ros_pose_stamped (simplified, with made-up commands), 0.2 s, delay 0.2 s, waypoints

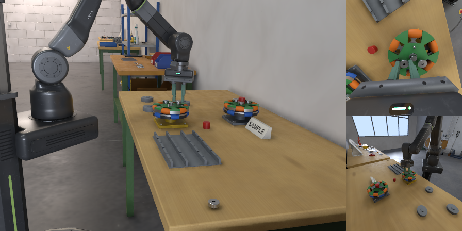R 444 -288 104, 0 0 -100, -45 89 0, 23. Base. Camera -584 -1010 388, 78 56 -27, 59 -80 3
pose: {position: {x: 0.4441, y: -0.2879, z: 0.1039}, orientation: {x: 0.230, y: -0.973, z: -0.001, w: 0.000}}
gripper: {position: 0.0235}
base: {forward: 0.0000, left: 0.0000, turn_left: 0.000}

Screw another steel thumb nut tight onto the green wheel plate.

pose: {position: {x: 0.4441, y: -0.2876, z: 0.1050}, orientation: {x: -0.135, y: -0.991, z: 0.001, w: 0.003}}
gripper: {position: 0.0385}
base: {forward: -0.0001, left: -0.0007, turn_left: 0.000}
